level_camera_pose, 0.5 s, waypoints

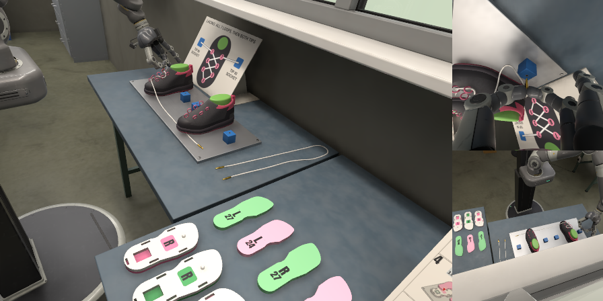R -245 455 1253, 49 85 -16, 30 1 95, 0, tips 0 -13 158, 30 97 176, 0 8 161, -30 95 177. Base. Camera 532, 5 58 81, 100 -9 0
R439614563549585484530501595000t500500500i500500500m500500500r500500500 B500500500

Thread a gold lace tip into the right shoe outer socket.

R439615563550585486531497595000t500504497i500497501m500494496
